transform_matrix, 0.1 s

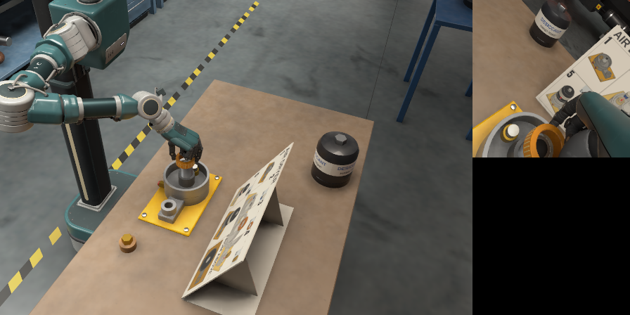R 474 -247 148, -1 0 -100, 97 26 -1, 36, tips 15 10 125, 15 77 125, 6 45 63, -10 43 56, -22 42 51. Base. Camera 875 -1130 1053, -20 71 -68, 95 32 6
matrix: -0.258 0.966 -0.011 0.474 0.966 0.259 0.002 -0.247 0.005 -0.010 -1.000 0.148; gripper: 0.036; thumb: 0.015 0.010 0.125; index: 0.015 0.077 0.125; middle: 0.006 0.045 0.063; ring: -0.010 0.043 0.056; little: -0.022 0.042 0.051
base: 0.000 0.000 0.000

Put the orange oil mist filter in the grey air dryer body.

matrix: -0.259 0.966 -0.003 0.475 0.966 0.259 0.003 -0.247 0.004 -0.002 -1.000 0.146; gripper: 0.021; thumb: 0.016 0.025 0.124; index: 0.017 0.062 0.123; ring: -0.010 0.044 0.056; little: -0.021 0.041 0.052
